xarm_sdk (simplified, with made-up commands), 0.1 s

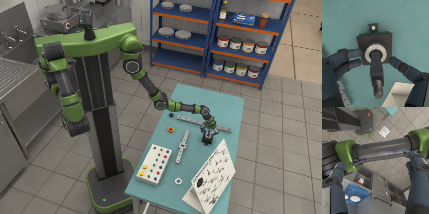R 253 -201 1659, 0 0 -100, 100 0 0, 126, tips 0 -75 146, 12 74 147, -12 74 147. L 314 748 921, 1 2 -100, 82 58 2, 52, tips 0 35 133, 12 -34 134, -12 -34 134. Base. Camera 1366 -211 2451, -66 33 -68, 42 91 3
right.set_servo_cartesian([253.3, -201.0, 1658.9, -179.9, 0.1, 90.0])
right.set_gripper_position(850)
right.move_thumb(0.0, -74.9, 145.6)
right.move_index(11.5, 73.6, 146.7)
right.move_middle(-11.5, 73.6, 146.7)
left.set_servo_cartesian([314.4, 747.6, 921.0, 178.7, -0.7, 125.4])
left.set_gripper_position(350)
left.move_thumb(0.0, 34.9, 132.6)
left.move_index(11.5, -33.6, 133.9)
left.move_middle(-11.5, -34.4, 134.3)
base.move(0.0, 0.0, 0.0)

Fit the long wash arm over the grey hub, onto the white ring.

right.set_servo_cartesian([253.1, -201.2, 1658.8, -179.8, 0.1, 90.0])
left.set_servo_cartesian([317.4, 739.3, 936.4, 178.8, -0.9, 120.8])
left.set_gripper_position(375)
left.move_thumb(0.0, 36.7, 134.6)
left.move_index(11.5, -36.0, 136.1)
left.move_middle(-11.5, -36.8, 136.5)
base.move(-0.1, 0.2, 0.0)
